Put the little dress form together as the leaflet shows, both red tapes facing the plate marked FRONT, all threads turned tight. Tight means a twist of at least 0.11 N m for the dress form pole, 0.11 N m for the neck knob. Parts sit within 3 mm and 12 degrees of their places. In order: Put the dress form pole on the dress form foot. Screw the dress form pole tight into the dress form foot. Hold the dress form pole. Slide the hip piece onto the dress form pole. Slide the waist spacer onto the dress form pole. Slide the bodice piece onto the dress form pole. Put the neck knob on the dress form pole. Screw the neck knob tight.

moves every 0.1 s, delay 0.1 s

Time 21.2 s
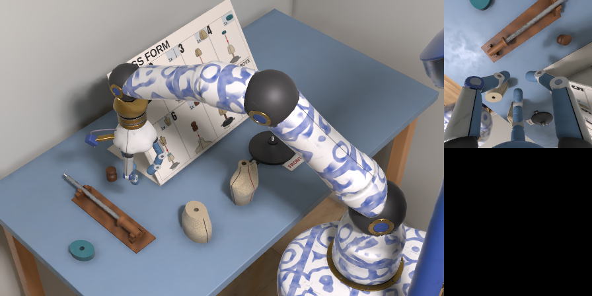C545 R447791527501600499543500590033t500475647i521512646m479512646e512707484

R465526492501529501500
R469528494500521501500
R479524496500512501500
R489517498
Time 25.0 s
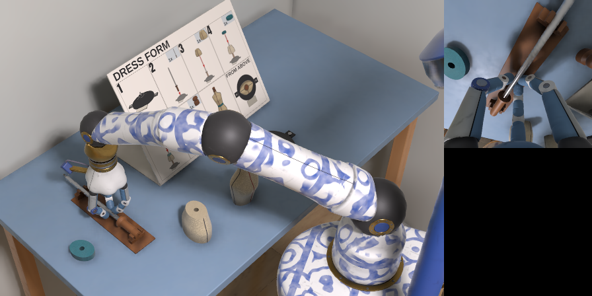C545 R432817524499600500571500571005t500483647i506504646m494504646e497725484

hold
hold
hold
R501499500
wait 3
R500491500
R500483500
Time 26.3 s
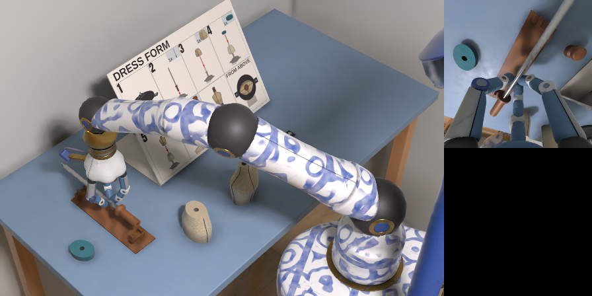C545 R433805525498600500570501571005t500483647i506504646m494504646e500721484

R529456516499491516500
R539460522500489521500
R547467526501488523500
R549473528502488523500
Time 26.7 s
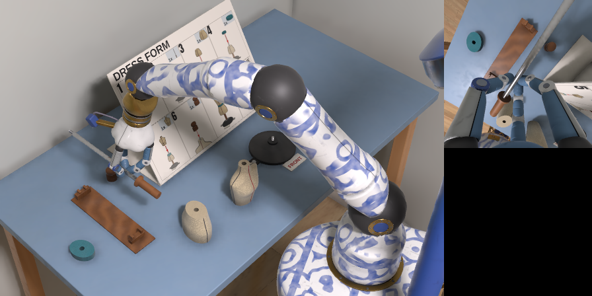C545 R446788532473596499558518580005t500483647i506504646m494504646e518701486

R551479529503488523500
R553483530504489524500
R554487530505489524500
R554490531506489523500
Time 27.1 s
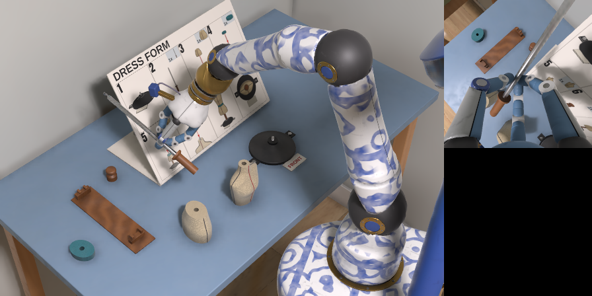C545 R467780544441581497536529589005t500484647i506504646m494504646e546688492

R553493531507490524500
R552495531508491524500e502503520
R552496531509493525500
R552498532510493525500
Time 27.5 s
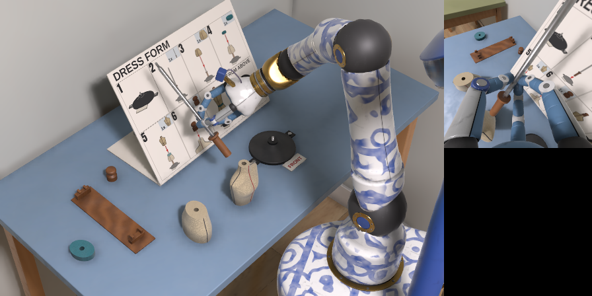C545 R492776557415552496511525596005t500484646i506505646m494504646e554688501

R553502532511494525500
R553505532511495525500
R552508531510496525500
R550511530510496524500e524544568
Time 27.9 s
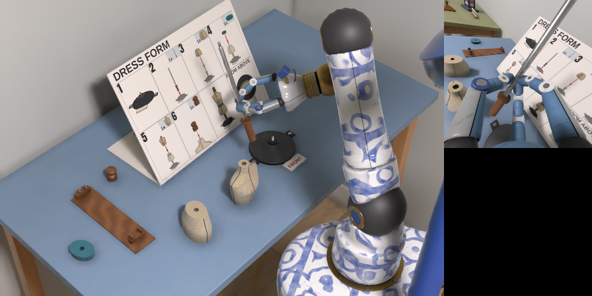C545 R511776568403524497500512599004t500484646i506505646m494504646e552696519

R544515526508498518500e540539554
R538516521505499513500e546531538
R525516513502500507500e537522523
R513514507e524514512
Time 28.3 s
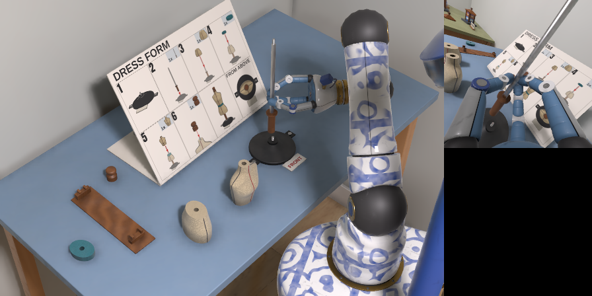C545 R529781578400501495495501600004t500484646i506505646m494504646e566712542

R504509502500500500500e511506505
hold
R500500500
hold
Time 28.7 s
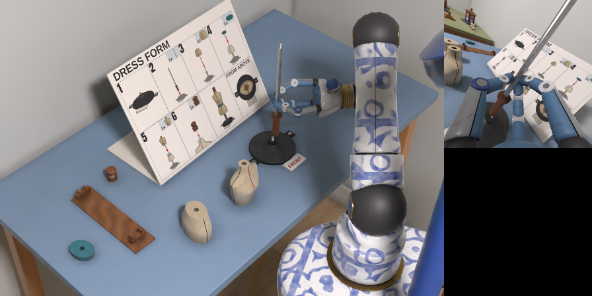C545 R531784579400500495495500600004t500484646i506504646m494504646e573715545

hold
R499502500501500500500
R498503501e506502501
R497504501e508502501
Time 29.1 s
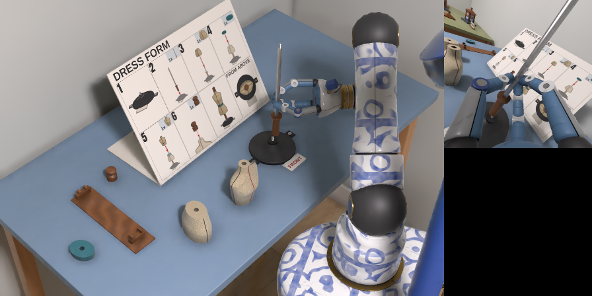C545 R531785579400500495495499600004t500484646i506504646m494504646e573716545

R498504501501500500500e508503502
R498505501e507503502
R499505501501500500500e507503502
R499505500e507503502
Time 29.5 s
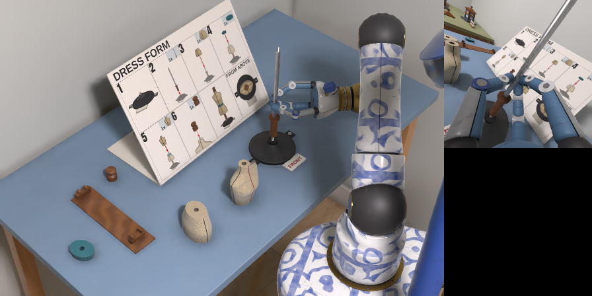C545 R530787580400500495495498600004t500484646i506504646m494504646e577717546

R499505500e507503502
R500505500
R501505500
R500505500
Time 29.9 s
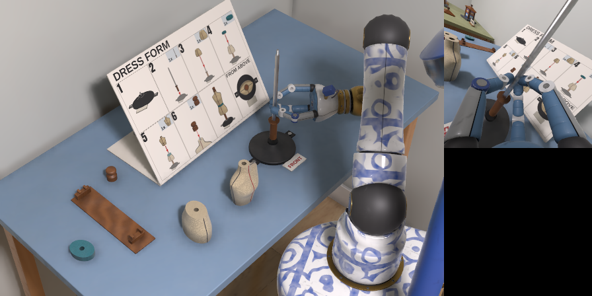C545 R530789580400500495495498600004t500484646i506504646m494504646e579718547

R500504500
R500503500
R500499500
hold
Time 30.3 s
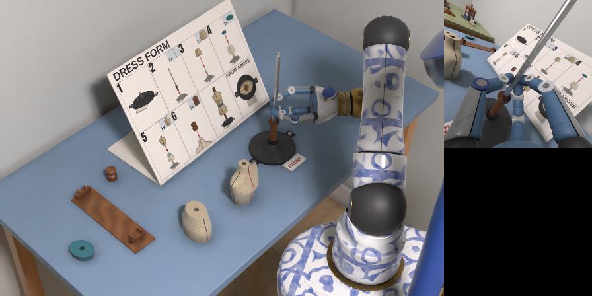C545 R530790580400500495495498600004t500484646i506504646m495504646e579719548

R500499500
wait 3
R500500500t500506497i494496496m507496496
Rt500501499i498499499m502499499
Rt500499500i501500500m499500500
Rt500499500i501501500m499501500
Rt500499500i502501500m498501500
Rt500498500i502501500
Rt500494500i508504500m492504500
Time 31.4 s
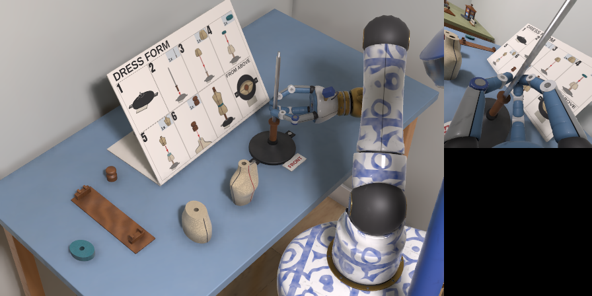C545 R530790580400500495495498600010t500481647i508505646m492505646e579719547

Rt500492500i512506500m488507500
Rt500495500m489506500
Rt500499500
Rt500502500
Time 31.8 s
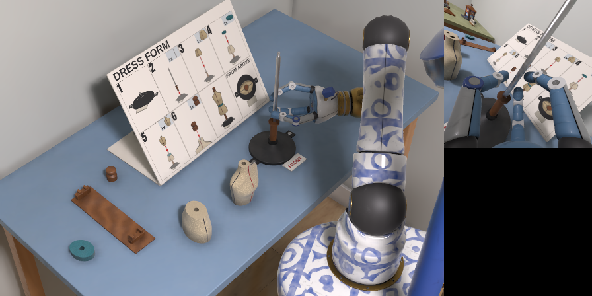C545 R530790580400500495495498600030t500474647i519511646m482511646e579719547

hold
Ri501501500
R501500500
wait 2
R502499500
R508499500
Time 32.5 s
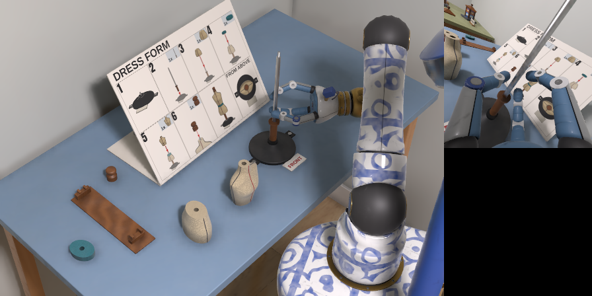C545 R530790580400500495495498600031t500476647i521512646m480512646e579719547

R514498501
R520494502502500499500
R523488504506499495500
R523481505515498489500
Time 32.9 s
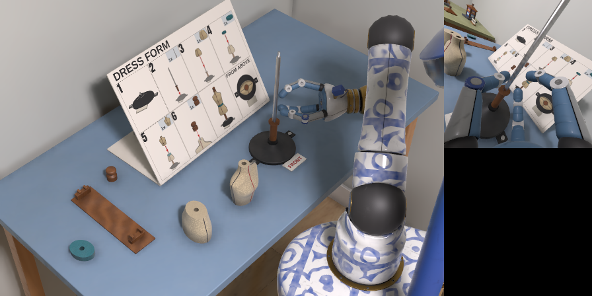C545 R537788581400502495495496600032t500476647i521512646m480512646e581719547

R521476507522497484500
R519473508526495480500
R517471508527493478500
R514470508527491478500
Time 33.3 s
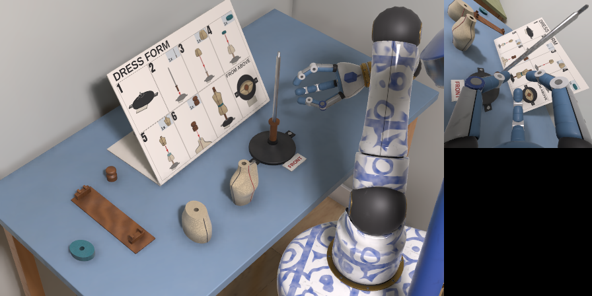C545 R546779583404529495485467593032t500476647i521512646m480512646e580707537

R512469507526488478500
R509468506525486478500
R504467505523484478500
R499466503522482478500
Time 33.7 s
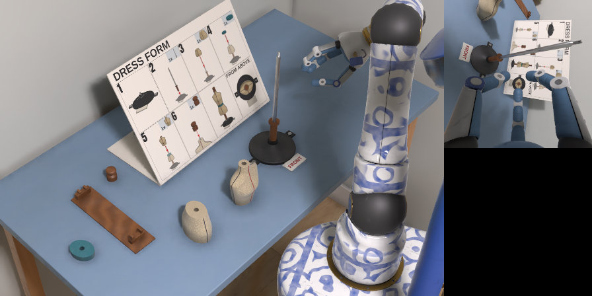C545 R551767586420560496456446572032t500476647i521512646m480512646e575695522

R494467501521481478500
R489468498519479477500
R484470496517478477500
R479473494514476477500
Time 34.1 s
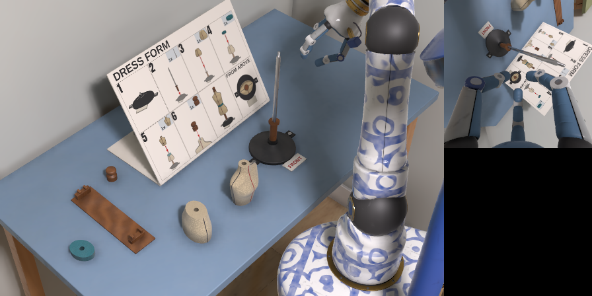C545 R549754586446584497421451538032t500476647i521512646m480512646e570689510

R477475493512475477500
R474478491510474477500
R473482490508475478500
R472486489506477480500
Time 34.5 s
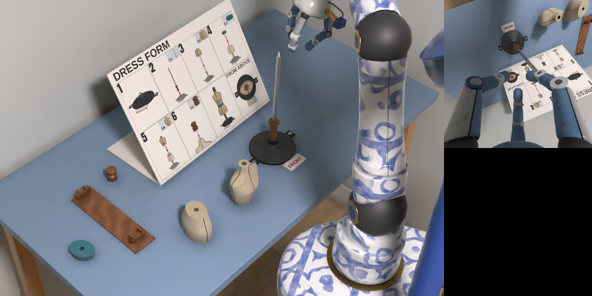C545 R540744582479598498402479499032t500476647i521512646m480512646e564687504

R473490490503482484500
R478496491501489490500
R485501494500495495500
hold
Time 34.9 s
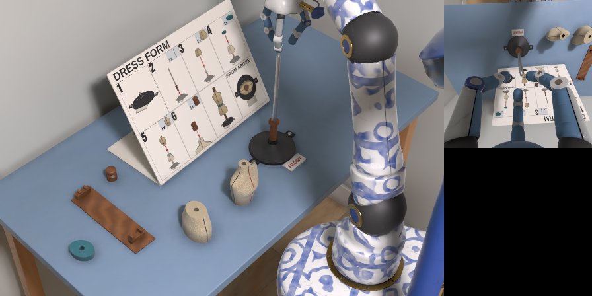C545 R530741579500600500403500476032t500476647i521512646m480512646e558688504

R499500499500500500500
hold
R500500500
hold
R500500500
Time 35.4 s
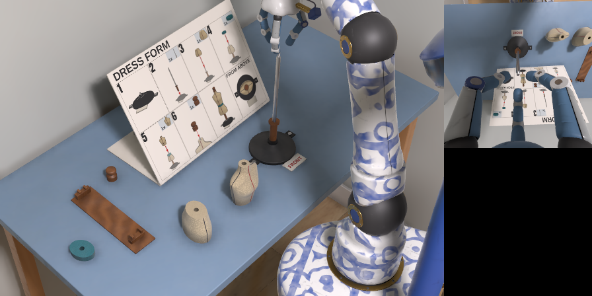C545 R529741578500600500403500476032t500476647i521512646m480512646e558688504

R500500500
R500501500
hold
hold
R501505499t500501500
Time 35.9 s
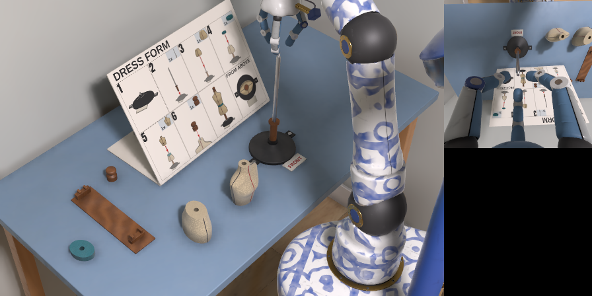C545 R529742578500600500403500476032t500476647i521512646m480512646e558688504

R501511498t500505500i496498500m504498500
R501518498t500505500
R501522499t500505500i496498500m504498500
R501520500t500504500i496497500m504498500
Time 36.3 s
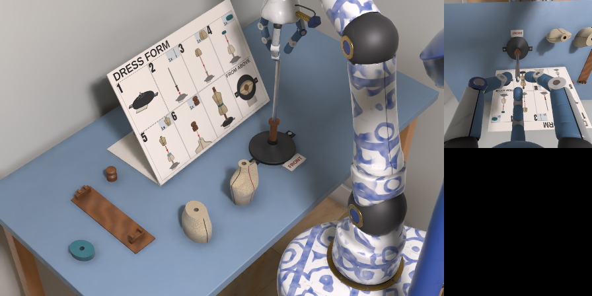C545 R530747578500600500403500476024t500481647i518511646m483510646e559687503

R500514500t500503499i497498499m503498499
R500507500t500506498i493496497m507496497
Rt500501500i499500500m500499500
R500500500t500503499i497498499m503498499
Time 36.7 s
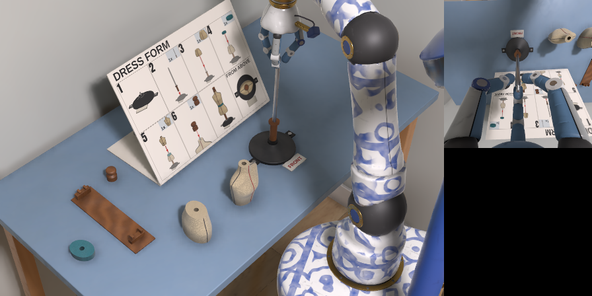C545 R530752578500600500403500476012t500486646i513507645m488507645e559687503

Rt500497501i502501502m498501502
Rt500501501i500500501m500500501
R500501500t500503501i498499501m502499501
R500501500500502500500i496498500
Rt500505500i496498500m504498500
R500500500500502500500t500501500i496497500m504498500
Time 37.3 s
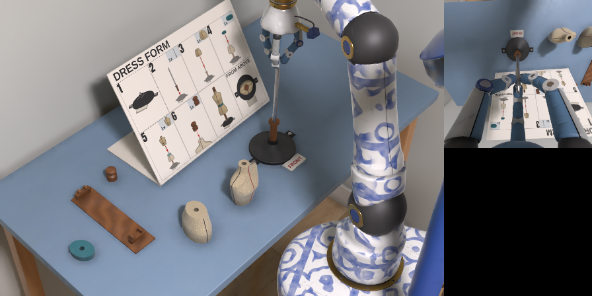C545 R530753578500600500403500478008t500488647i511506647m489506646e559687503

R500500500500503500500i498499500m499500500
R499500500500504500500t500505497i495497497m505497497
R500500500500512500500t500510495i489494493m511494493
R500500500500523500500t500512494i488493492m513492492
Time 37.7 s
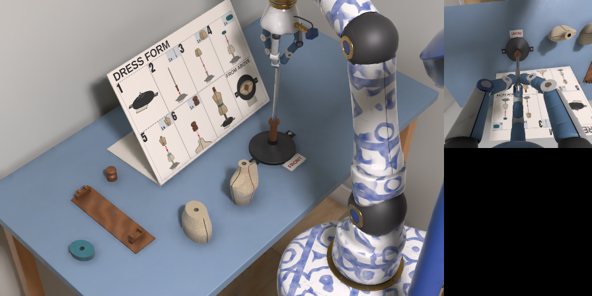C545 R530753578500600500401500487005t500490647i509505646m491506646e559687503

R499500500500536499500t500509496i490495494m509494495
R499500500500547499500
R500499500501552500500t500509495i489495493m510493494
R500499500501553500500t500511494i488494492m511492493
